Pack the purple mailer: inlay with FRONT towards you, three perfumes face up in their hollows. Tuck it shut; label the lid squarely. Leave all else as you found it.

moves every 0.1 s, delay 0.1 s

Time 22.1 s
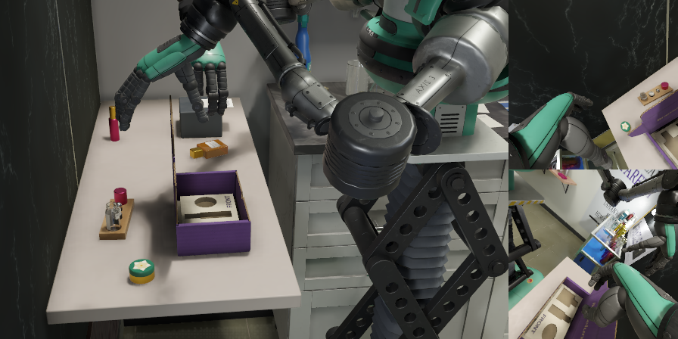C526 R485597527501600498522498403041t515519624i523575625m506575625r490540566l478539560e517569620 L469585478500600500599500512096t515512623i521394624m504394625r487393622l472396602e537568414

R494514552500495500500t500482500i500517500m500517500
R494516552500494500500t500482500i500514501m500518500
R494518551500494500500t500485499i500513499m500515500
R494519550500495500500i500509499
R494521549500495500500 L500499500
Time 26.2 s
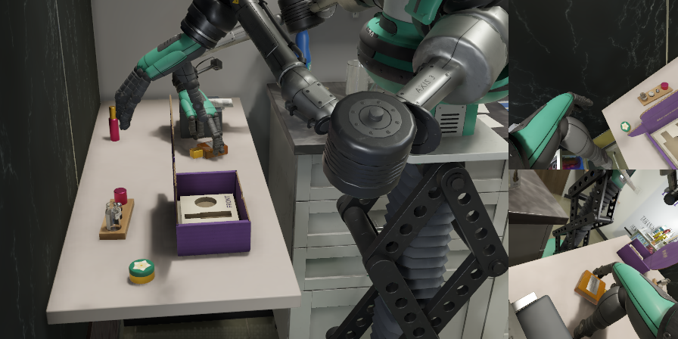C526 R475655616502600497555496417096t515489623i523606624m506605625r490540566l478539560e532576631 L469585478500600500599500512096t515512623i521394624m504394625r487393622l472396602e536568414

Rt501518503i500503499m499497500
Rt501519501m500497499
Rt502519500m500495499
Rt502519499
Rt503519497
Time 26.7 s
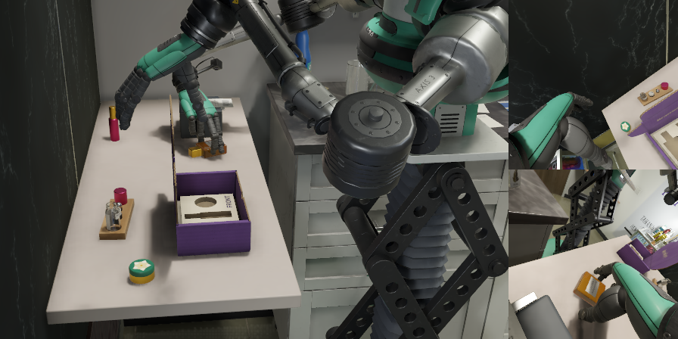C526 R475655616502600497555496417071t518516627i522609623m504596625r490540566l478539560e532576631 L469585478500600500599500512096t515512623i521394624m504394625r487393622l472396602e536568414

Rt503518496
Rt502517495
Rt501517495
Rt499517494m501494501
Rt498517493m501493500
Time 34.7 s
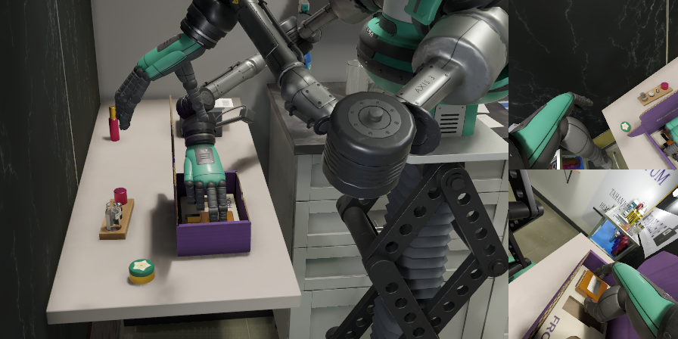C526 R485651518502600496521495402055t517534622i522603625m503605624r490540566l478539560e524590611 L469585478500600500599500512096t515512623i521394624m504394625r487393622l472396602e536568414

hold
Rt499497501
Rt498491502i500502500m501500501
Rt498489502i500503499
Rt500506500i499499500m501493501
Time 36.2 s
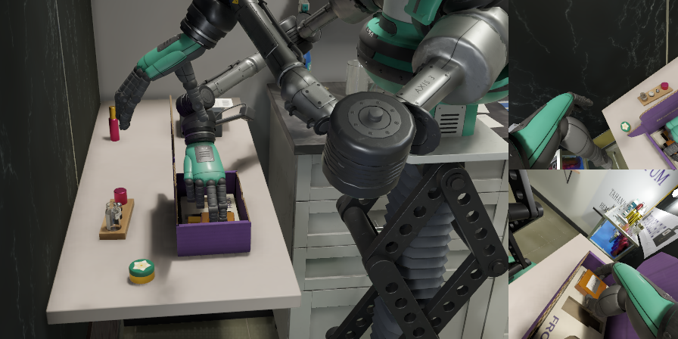C526 R485650518502600496521495402048t518540623i521605624m503601626r490540566l478539560e523590611 L469585478500600500599500512096t515512623i521394624m504394625r487393622l472396602e536568414

hold
hold
R501496499499499503500
R502493499499497506500
R502495498499495508500e500495505
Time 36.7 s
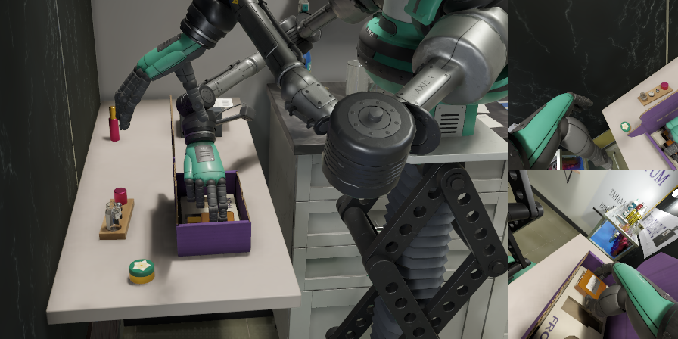C526 R485650518500600495522495403048t518539623i522604624m504600626r490540566l478539560e524590611 L469585478500600500599500512096t515512623i521394624m504394625r487393622l472396602e536568414

R502498497498494510500
hold
hold
R501499500500500500500
hold
hold
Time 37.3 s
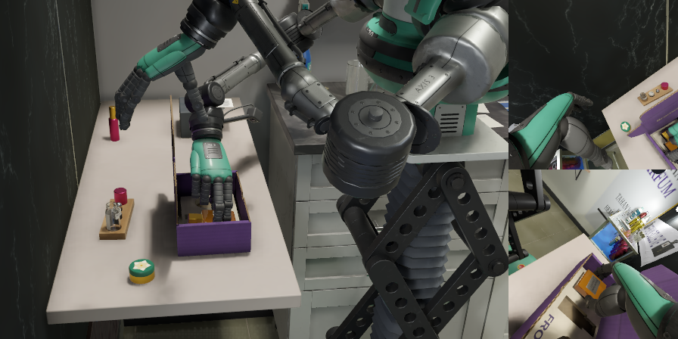C526 R486648517489599493529497404048t518539623i522604624m504600626r490540566l478539560e524588613 L469585478500600500599500512096t515512623i521394624m504394625r487393622l472396602e536568414

hold
R501501500500499501500
R502502500
R503503500500499499500
R503503500501499497500
R500504499501500493500
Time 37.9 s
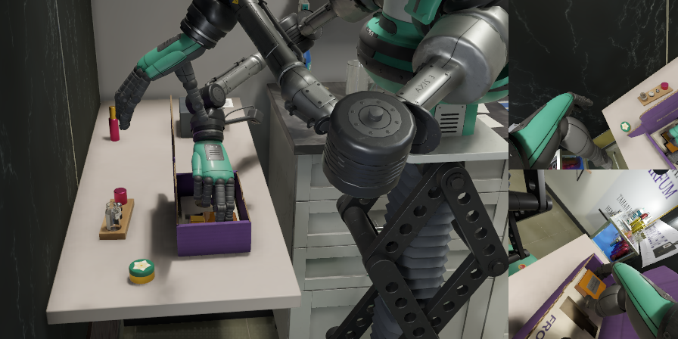C526 R487650518490599493530497405048t518539623i521604624m504600626r490540566l478539560e524589613 L469585478500600500599500512096t515512623i521394624m504394625r487393622l472396602e536568414

R497506499502500491500
R497505499502500492500
R498505500501500495500
hold
R499505500
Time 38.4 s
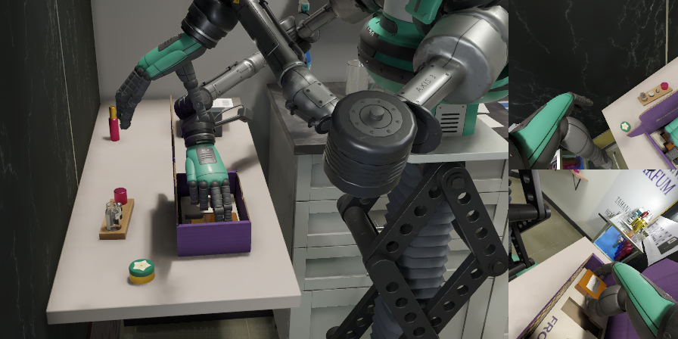C526 R486651517502600494530494405048t518540623i522604624m504600626r490540566l478539560e522590609 L470584478500600499599500512096t515512623i521394624m504394625r487393622l472396602e536568414

hold
Rm500494500
R499504500
R499501500
R500498499500500501500
R500495499499500505500
R499493498499500509500
R499496499499501509500
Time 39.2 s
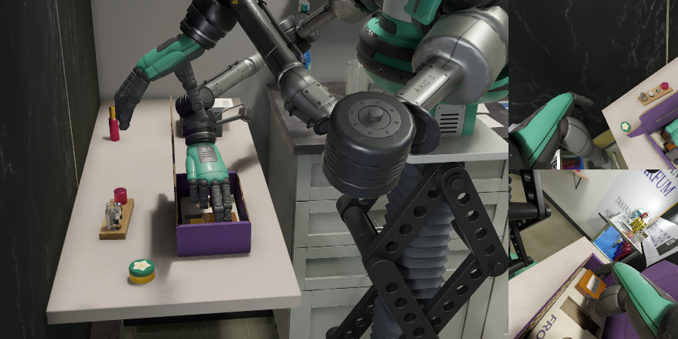C526 R486650517497600494531495405048t518540623i522605624m504601625r490540566l478539560e523589610 L469585478500600500599500512096t515512623i521394624m504394625r487393622l472396602e536568414

R500501500500501507500
R500503500500500504500
R500502499
hold
hold
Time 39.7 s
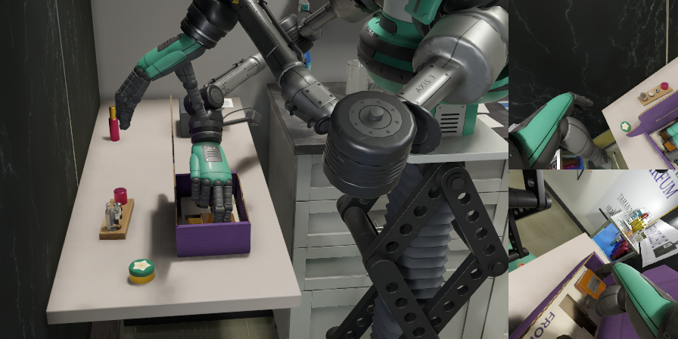C526 R485650517488599493530497405048t518540623i522605624m504601625r490540566l478539560e524589612 L469585478500600500599500512096t515512623i521394624m504394625r487393622l472396602e536568414

hold
R500498501497500500500
R500497501494500500500
R499497501491499499500
R499499501489499498500
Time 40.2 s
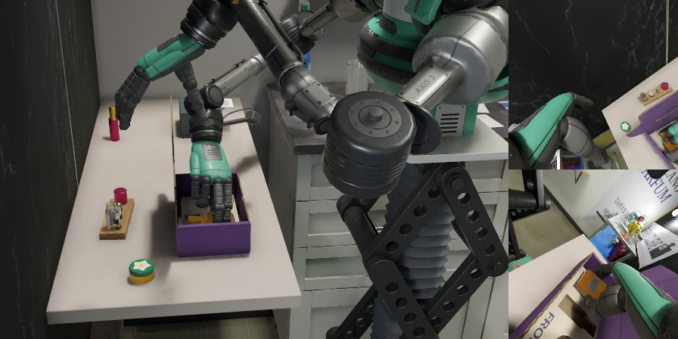C526 R485649517489599488531492405048t518540623i522605624m504601625r490540566l478539560e525589613 L469585478500600500599500512096t515512623i521394624m504394625r487393622l472396602e536568414

R499502501492499498500
R500504501496499499500
R500503500
R500502499
hold
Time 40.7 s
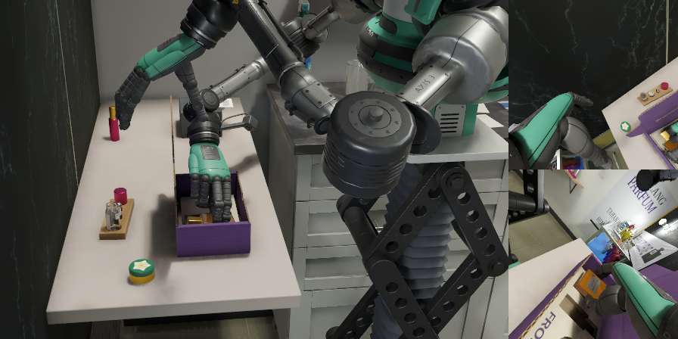C526 R485650517491597478532482407048t518540623i522605624m504601625r490540566l478539560e528591614 L469585478500600500599500512096t515512623i521394624m504394625r487393622l472396602e536568414

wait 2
R501500501
R502500501
R502501501501500498500
R501502500503500495500
R499503499505501493500
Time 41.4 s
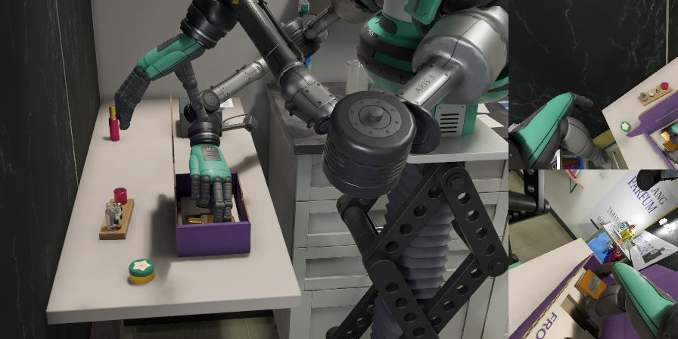C526 R486651517492597478532482407048t518540623i522605624m504601625r490540566l478539560e528591614 L469585478500600500599500512096t515512623i521394624m504394625r487393622l472396602e536568414

R498503498507501492500
R499502498507500494500
R500502499505500497500
R500501499503500499500
hold
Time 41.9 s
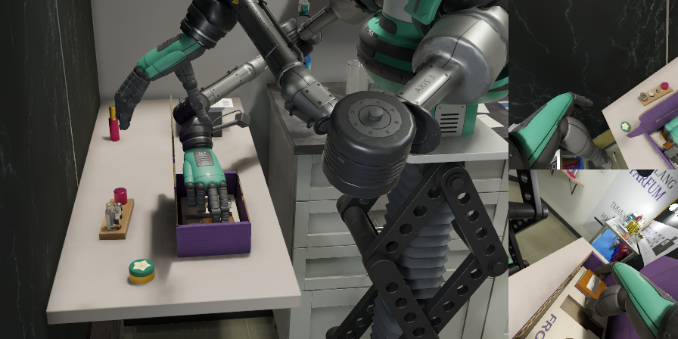C526 R485652517502599488529488405048t518540623i522605624m504601625r490540566l478539560e523591609 L469585478500600500599500512096t515512623i521394624m504394625r487393622l472396602e536568414

hold
R500500500
R501499500
R501498500
hold
hold
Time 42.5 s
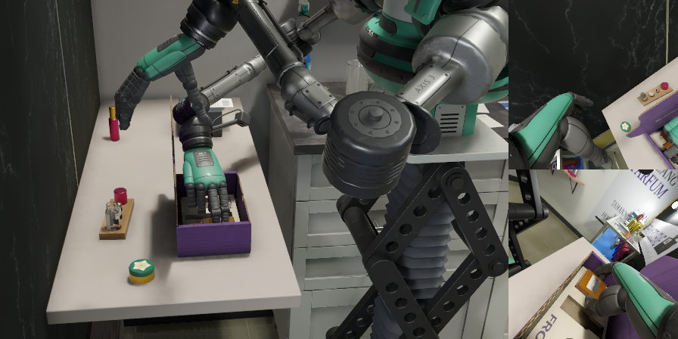C526 R486652517503599490529489405048t518540623i522605624m504601625r490540566l478539560e523591609 L469585478500600500599500512096t515512623i521394624m504394625r487393622l472396602e536568414

hold
Rt499494499i500500501m500501500
Rt499495499i500499501
Rt500496498
Rt499493500i500501500
R500500500t499493501i500502499m500499500
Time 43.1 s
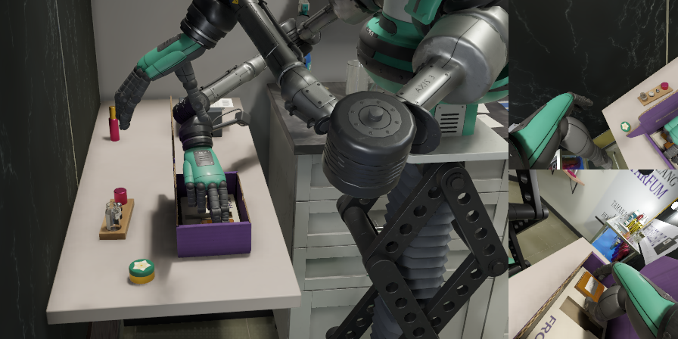C526 R485652517503599490529489405052t517535621i522604625m504601625r490540566l478539560e523591609 L469585478500600500599500512096t515512623i521394624m504394625r487393622l472396602e536568414

Ri500503499
Rt499498501i500503499m500500499
R500500500i500503499m500501500
Ri500503499m500501500
Ri500503499
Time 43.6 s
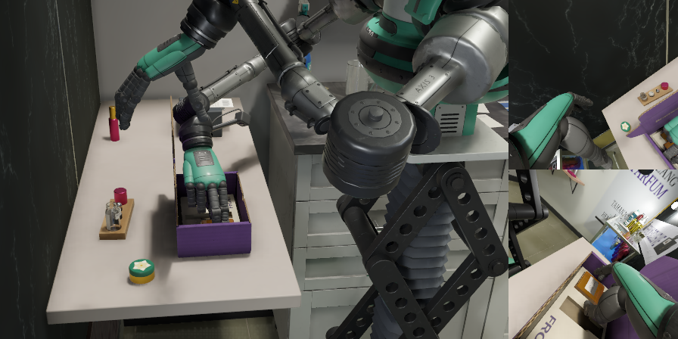C526 R485652517503599490529489405061t516529623i522608623m504602625r490540566l478539560e523591609 L469585478500600500599500512096t515512623i521394624m504394625r487393622l472396602e536568414

Rt501500501
Ri500503499
R500498500t502501500i500502499
R501487501t503499500
R501474502t501499500i500499500e496489509
R503462504t498498500i500494502e495484513
R506458506t496498501i500496502
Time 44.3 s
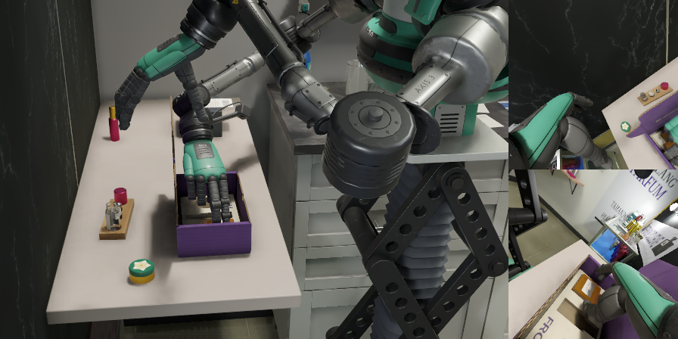C526 R486646517502599489529489405062t518529623i522611622m504602625r490540566l478539560e522589611 L469585478500600500599500512096t515512623i521394624m504394625r487393622l472396602e536568414

R505472505i500497501
R502490502i499497501
Rm500501500
Ri500497501
Ri500497501
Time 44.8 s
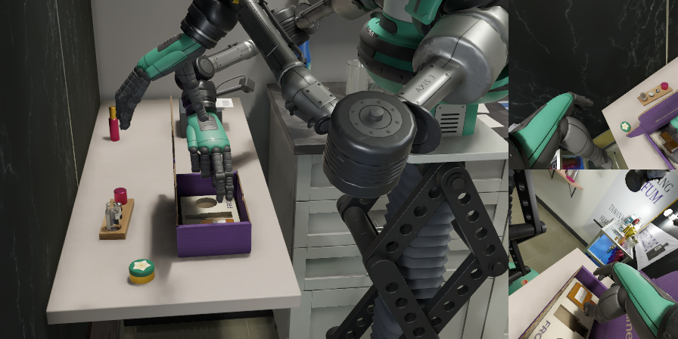C526 R487635519502599489529489405061t514527624i521604624m504602625r490540566l478539560e522584615 L470585478500600500599500512096t515512623i521394624m504394625r487393622l472396602e536568414

hold
Rt501475500i503489500m503490500
Rt501470500i503497500m503495500
Rt501472500i502503500m502503500
Rt500483499i500508500m500510500
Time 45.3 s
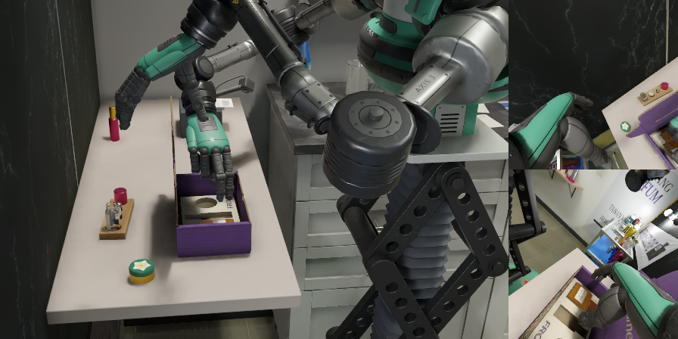C526 R487635519503599489529489405078t515503625i524597626m506596625r490540566l478539560e522584615 L469585478500600500599500512096t515512623i521394624m504394625r487393622l472396602e536568414

Rt500488498
R500499500i500504499
hold
hold
hold
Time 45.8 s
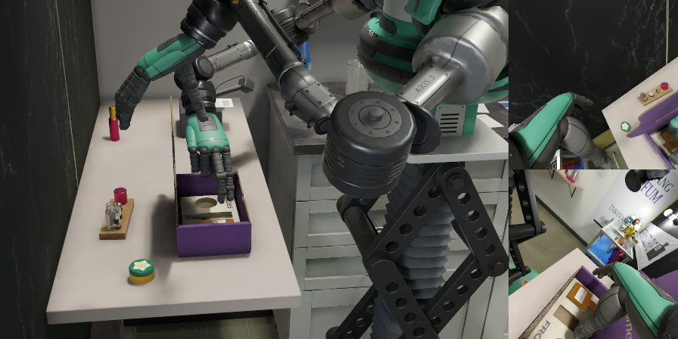C526 R487635519503599489529489405096t515488623i524606624m506606625r490540566l478539560e522584615 L469585478500600500599500512096t515512623i521394624m504394625r487393622l472396602e536568414

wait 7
R498498515500503502500t500505501i500496501m500499500
R497496532499506503500t500511501i500490501m500493500
R495495547499508505500t500516501i500486501m500488500
R493495554500510506500t500514500i500488500m500488500
R490495556500511507500t500513500i500489500m500488500
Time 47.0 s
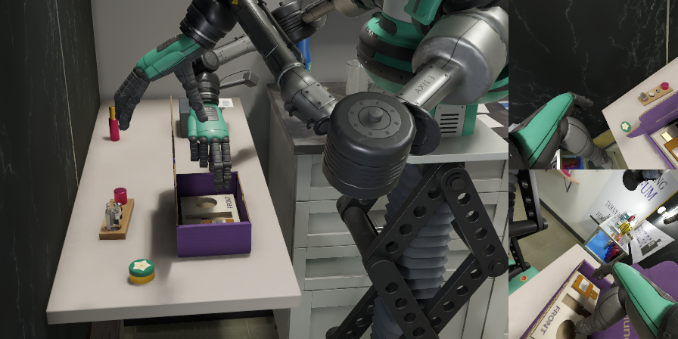C526 R486634530497599489523490403084t515498624i524595626m506599625r490540566l478539560e528580625 L469585478500600500599500512096t515512623i521394624m504394625r487393622l472396602e536568414

R488496555500511507500t500513500i500489500m500488500
R484499554500511507500t500507500i500488500m500488500
R481501553501512507500t500505500i500495500m500489500
R477502552501513507500t500503500i500495500m500495500
R475503551501513507500m500496500
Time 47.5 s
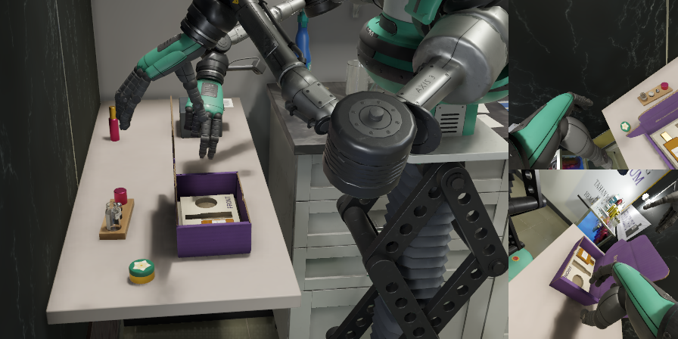C526 R478632560482598491503492400050t515514624i524579626m506580625r490540566l478539560e544566641 L469585478500600500599500512096t515512623i521394624m504394625r487393622l472396602e536568414

R472505549502513508500m500499500
R469505547503513508500t500507499i500495499m500495499r500500498l501501498
R467506545503513508500t500501500i500499500m500499500r500500501l501500500
R465507543503514508500i500501500r500500501
R462506541504515508500r500500501
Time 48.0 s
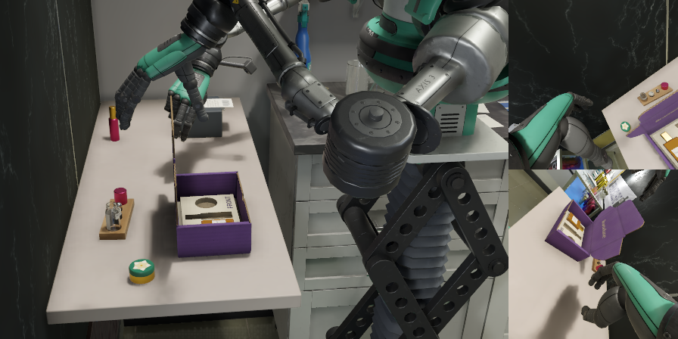C526 R463634586468595500480494402039t515520624i524574625m506575625r490540565l479539559e550559645 L470585478500600500599500512096t515512623i521394624m504394625r487393622l472396602e536568414

R461506539505515509500e493504497
R459505537505516509500
R457503535506517509500
R456501533507518509500
R455497530508519510500
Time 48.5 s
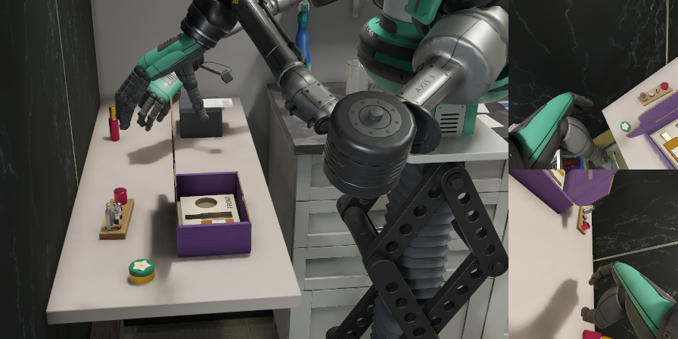C526 R442637608457588519454497411044t515517624i524576625m506576625r490540566l479539560e546562643 L469585478500600500599500512096t515512623i521394624m504394625r487393622l472396602e536568414

R459491525509520509500
R464486521509520509500
R471483516509517508500
R481484511507514506500
R489487506505509504500
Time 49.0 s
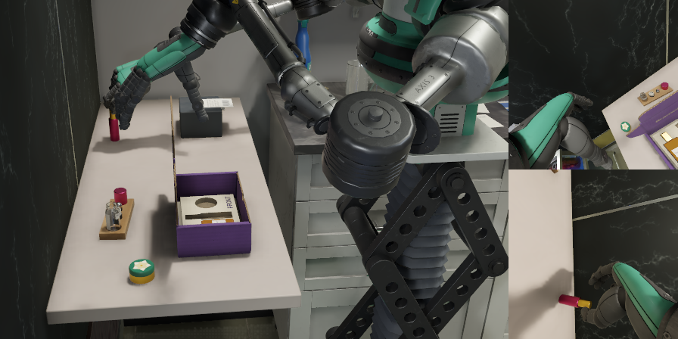C526 R422632623456576547427500432044t515517624i524576625m506576625r490540566l479539560e538570637 L469585478500600500599500512096t515512623i521394624m504394625r487393622l472396602e536568414

R494492503503505502500
R497496501
R499498500501501501500
hold
hold
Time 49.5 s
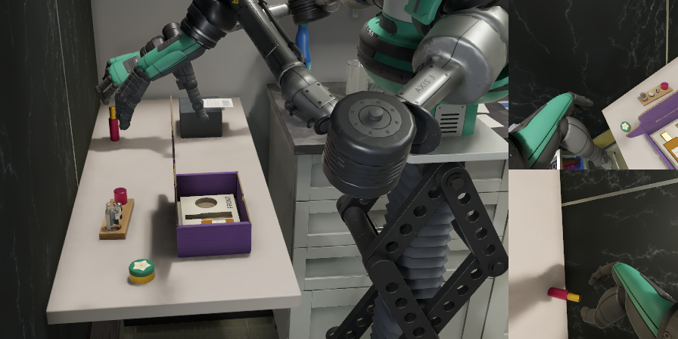C526 R419628626458572555421500439044t515517624i524576625m506576625r490540566l479539560e537572635 L469585478500600500599500512096t515512623i521394624m504394625r487393622l472396602e536568414

hold
R498508502503500502500t500503500i500497500m500497500
R496517505507501505500t500504500i500498500m500498500l500500499
R495524506509501508500t500502500m500498500l500501500
R494527507510500509500t500503500i500499500m500498500
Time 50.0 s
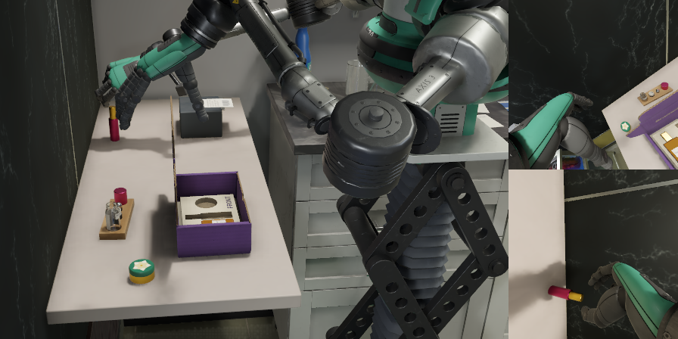C526 R418631627456568559420500439040t515519624i524574625m506574625r490540566l479539560e537575634 L470585478500600500599500512096t515512623i521394624m504394625r487393622l472396602e536568414

R495527506509500507500t499500500m500499500
R497525505507500505500
R497522504505500504500t500499500m500501500l500499500
R497521504504500503500
R498516503503500502500
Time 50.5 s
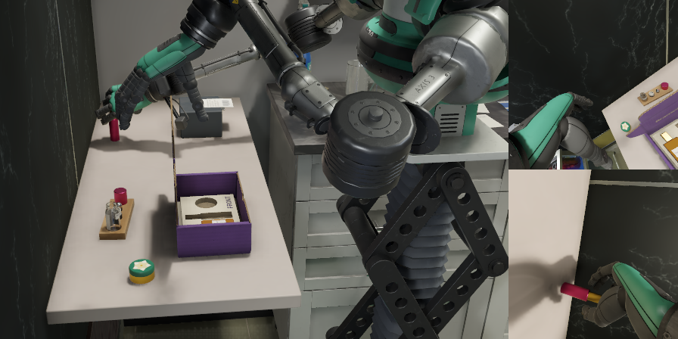C526 R415644630449554567420500440038t515520624i524573625m506573625r490540566l479539560e537587626 L469585478500600500599500512096t515512623i521394624m504394625r487393622l472396602e536568414

R499510502502500502500
R500504501
hold
hold
hold
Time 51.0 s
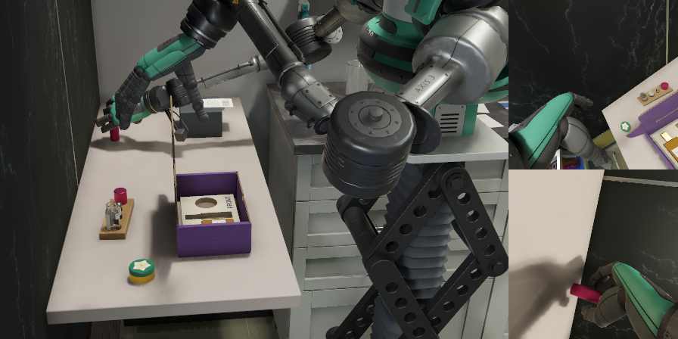C526 R415649631448550569420500440038t515520624i524573625m506573625r490540566l478539560e536592621 L469585478500600500599500512096t515512623i521394624m504394625r487393622l472396602e536568414

Rt500505500i500495500m500495500
hold
Ri500495500m500495500
Rt500504500i500495500m500495500
Rt500504500i500495500m500495500
Rt500504500i500495500m500495500
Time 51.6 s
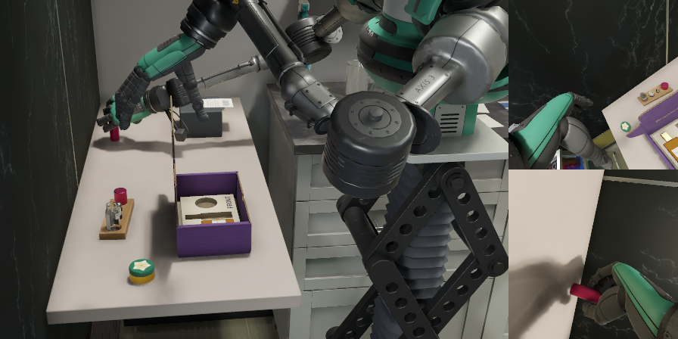C526 R414649631448550569420500440025t515526624i524566625m506566625r490540566l478539560e536592621 L469585478500600500599500512096t515512623i521394624m504394625r487393622l472396602e536568414

Rt500504500i500495500m500495500
Rt500499500i500499500m500495500
Rt500499500m500495500
Rt500502500i500498500m500499500
Rt500508498i500496499m500499499r500500499
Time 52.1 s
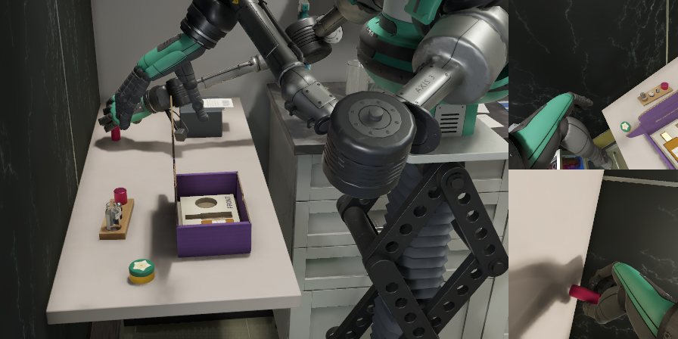C526 R414649631448550569420500440020t515526625i524563626m506560626r490540566l478539560e536592621 L469585478500600500599500512096t515512623i521394624m504394625r487393622l472396602e536568414

Rt501513497i499494498m500498498r500500497l501501498
Rt501514496i499493498m500495497
Rt501512497r500500497l501501497
Rr500500497
Rr500500497l500500498
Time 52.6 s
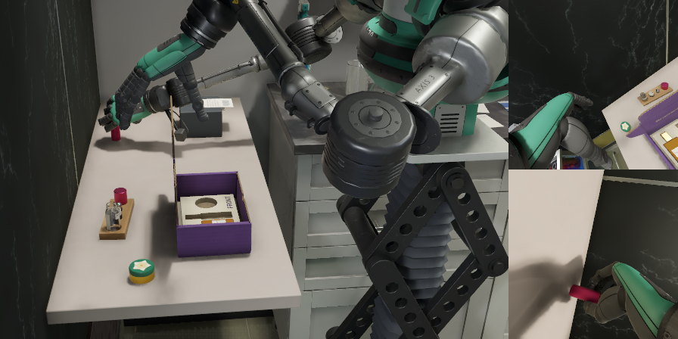C526 R414649631448550569420500440017t515529624i524562626m506560625r490540563l479540557e536592621 L469585478500600500599500512096t515512623i521394624m504394625r487393622l472396602e536568414

Rr500500497l500500498
hold
Rt502512497r500501497l500501498
R500496500
R500488499r500501498l500501498
R503480490499497498500
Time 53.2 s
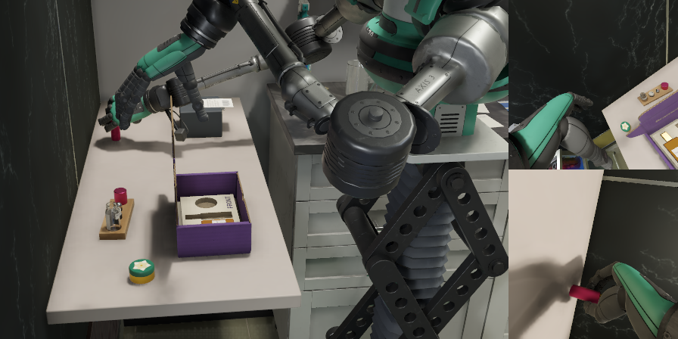C526 R415649631448550569420500440017t515529624i524562626m506560625r490541558l478541554e537591622 L469585478500600500599500512096t515512623i521394624m504394625r487393622l472396602e536568414

R510477474495493495500r500501498l500501498
R519478463492490493500
R525481456491488492500
R531484455491487491500m500496499r499502499
R535486457491487490500
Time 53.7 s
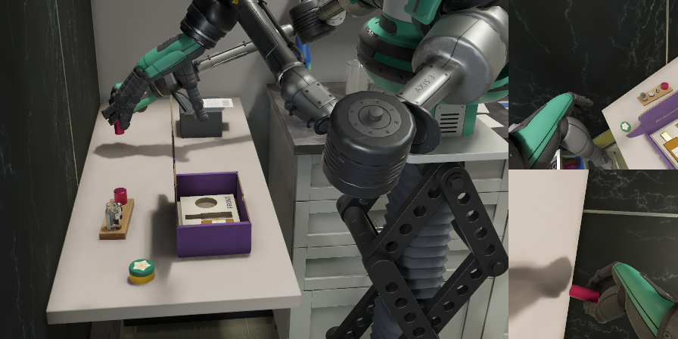C526 R421638617444561557429500430017t515529624i524562626m506560625r490542556l478542551e540580633 L469585478500600500599500512096t515512623i521394624m504394625r487393622l472396602e536568414

R539487461492487489500
R541488463493488489500
R543489464493488489500
R544490465493488489500
R544491466494488489500
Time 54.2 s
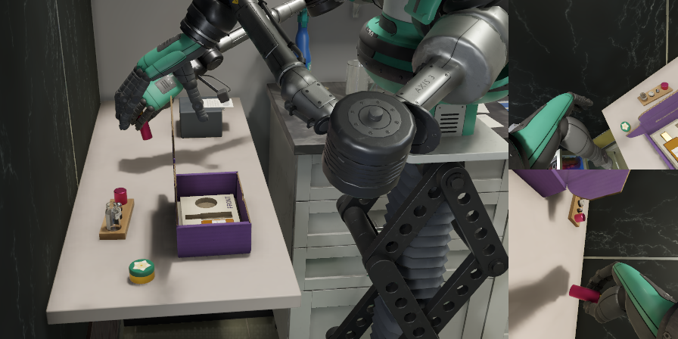C526 R441633595446577535447501415017t515529624i524562626m506560625r490543556l478542551e545566642 L469585478500600500599500512096t515512623i521394624m504394625r487393622l472396602e536568414

R545492466494488489500
R545493466495488489500
R544494465495488488500
R542495463496487488500
R540495462496487487500
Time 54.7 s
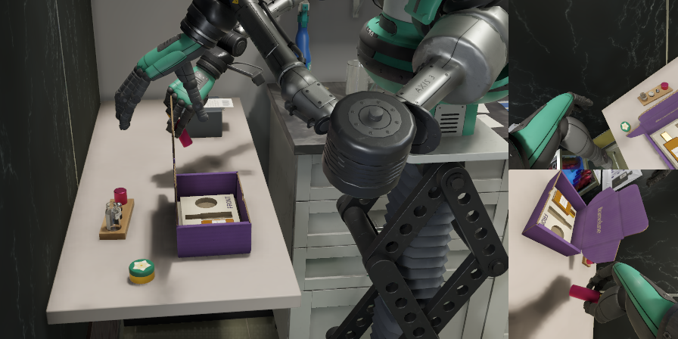C526 R465630576457589516466501406017t515529624i524562626m507560625r490543556l478542551e549557645 L469585478500600500599500512096t515512623i521394624m504394625r487393622l472396602e536568414

R537495459497487487500
R533496455497486486500
R527497451498486485500
R519498448499485485500
R509500446499486486500e460534465
